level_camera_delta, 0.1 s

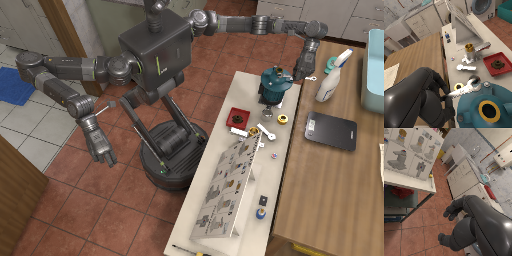R -352 930 513, -1 99 -15, 56 -12 -82, 35, tips 15 22 125, 24 72 126, 6 72 125, -10 40 66, -21 39 60. L 431 963 937, -19 98 7, 14 -4 99, 2, tips 17 -34 106, 18 -57 109, 7 -45 63, -10 -43 56, -22 -42 51. Base. Camera 1976, -3 82 57, 100 4 0

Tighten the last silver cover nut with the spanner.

R500500499500500500501t500499500m500499500r500500500l500500500 L482508477501528502498t501493496i501507496m500500500r500500500l500500500 B500500500
